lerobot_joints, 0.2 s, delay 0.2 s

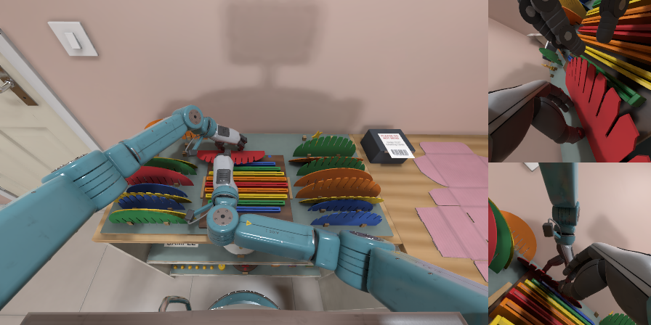R joints 37 2 -79 90 -49 -80 85, 500 59 93, 70 -1 -72, 72 -1 70, 16, tips 15 31 124, 21 62 125, 4 62 125. L joints 65 11 -65 46 87 -47 -78, 629 49 33, 35 -2 -94, -5 100 -4, 46, tips 15 -17 124, 22 -77 125, 4 -78 125. Torso joints 326. Base. Head 0 52. Camera 137 0 575, 62 0 -79, 0 -100 0
{"right_j1.pos": 37.4, "right_j2.pos": 2.4, "right_j3.pos": -78.6, "right_j4.pos": 89.6, "right_j5.pos": -49.4, "right_j6.pos": -80.1, "right_j7.pos": 85.1, "right_grip.pos": 17, "right_thumb_x.pos": 15.1, "right_thumb_y.pos": 31.4, "right_thumb_z.pos": 124.1, "right_index_x.pos": 21.0, "right_index_y.pos": 62.4, "right_index_z.pos": 125.5, "right_middle_x.pos": 4.3, "right_middle_y.pos": 62.3, "right_middle_z.pos": 125.5, "left_j1.pos": 64.9, "left_j2.pos": 11.4, "left_j3.pos": -64.8, "left_j4.pos": 45.7, "left_j5.pos": 87.0, "left_j6.pos": -46.5, "left_j7.pos": -78.0, "left_grip.pos": 48, "left_thumb_x.pos": 14.9, "left_thumb_y.pos": -16.6, "left_thumb_z.pos": 124.4, "left_index_x.pos": 21.6, "left_index_y.pos": -77.3, "left_index_z.pos": 125.0, "left_middle_x.pos": 3.6, "left_middle_y.pos": -77.7, "left_middle_z.pos": 124.9, "t1.pos": 326.0, "forward.pos": 0.0, "left.pos": 0.0, "turn_left.pos": 0.0, "pan.pos": 0.0, "tilt.pos": 52.0}

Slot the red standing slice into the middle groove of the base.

{"right_j1.pos": 38.3, "right_j2.pos": 1.7, "right_j3.pos": -77.4, "right_j4.pos": 85.9, "right_j5.pos": -47.8, "right_j6.pos": -77.4, "right_j7.pos": 86.1, "right_grip.pos": 16, "right_thumb_x.pos": 15.6, "right_thumb_y.pos": 31.6, "right_thumb_z.pos": 124.6, "right_index_x.pos": 21.0, "right_index_y.pos": 62.4, "right_index_z.pos": 125.7, "right_middle_x.pos": 4.3, "right_middle_y.pos": 62.2, "right_middle_z.pos": 125.5, "left_j1.pos": 65.0, "left_j2.pos": 11.2, "left_j3.pos": -64.8, "left_j4.pos": 45.5, "left_j5.pos": 87.0, "left_j6.pos": -46.7, "left_j7.pos": -78.2, "left_grip.pos": 47, "left_thumb_x.pos": 15.2, "left_thumb_y.pos": -16.9, "left_thumb_z.pos": 124.4, "left_index_x.pos": 22.3, "left_index_y.pos": -76.8, "left_index_z.pos": 125.1, "left_middle_x.pos": 3.7, "left_middle_y.pos": -77.8, "left_middle_z.pos": 124.9, "t1.pos": 325.9, "forward.pos": 0.0, "left.pos": 0.0, "turn_left.pos": 0.0, "pan.pos": -0.2, "tilt.pos": 52.0}
